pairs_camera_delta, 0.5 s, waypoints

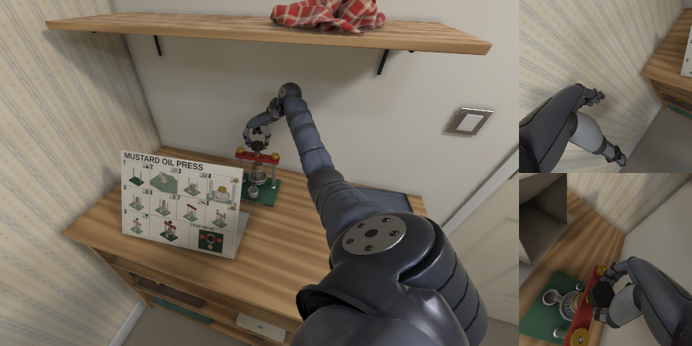R -8 -108 805, 0 76 65, -94 -22 27, 43, tips 15 17 124, 24 75 125, 6 75 125, -9 40 62, -21 39 56. L -542 133 215, 0 75 66, 73 45 -51, 96, tips 15 12 123, 21 -106 124, 4 -106 125, -13 -107 122, -28 -104 102. Base. Head -47 41. Camera 669, 0 -75 -66

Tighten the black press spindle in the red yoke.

R: position x=+0 y=+2 z=+1 rotation rx=+0.3 ry=+47.8 rz=+41.1 grip=-15 thumb thumb_x=+1 thumb_y=+11 thumb_z=-2 index index_x=-1 index_y=-6 index_z=-1 middle middle_x=+0 middle_y=-7 middle_z=-2 ring ring_x=-1 ring_y=+1 ring_z=-5 little little_x=+0 little_y=+1 little_z=-4 | L: position x=+0 y=+0 z=-1 | base forward=+0 left=+0 turn_left=+0.0 | head pan=+0.1 tilt=+0.0
